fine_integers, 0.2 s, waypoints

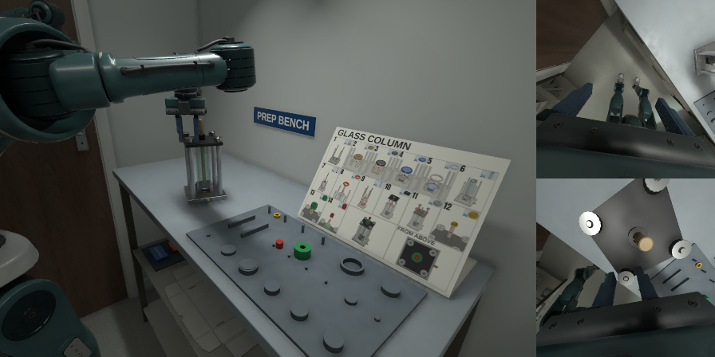R 452 -236 218, 0 0 -100, 33 -94 0, 35. L 393 137 338, 0 0 -100, 0 -100 0, 110. Base. Camera -299 -676 412, 91 22 -36, 25 -97 3
45156,-23577,21824,-30940,-5315,-51,3502,39306,13746,33834,31413,19,0,11000,0,0,0

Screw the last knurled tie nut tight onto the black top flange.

45151,-23542,21801,-31027,-5308,-58,2,39310,13740,33836,31414,18,1,11000,-6,-1,0
